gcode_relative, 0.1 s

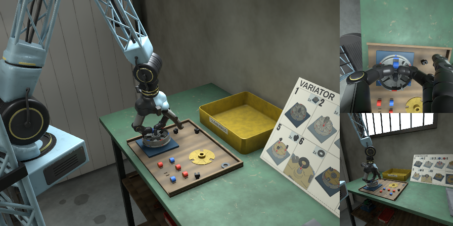R 484 -101 63, 13 17 -98, 92 -40 5, 6, tips 0 -17 158, 30 100 175, 0 13 160, -30 100 175. Camera -338 -911 759, 66 58 -48, 62 -78 -9

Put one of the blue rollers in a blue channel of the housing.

G91 G1 X-0.7 Y0.7 Z-0.2 A0.0 B0.0 C0.0 S0.0
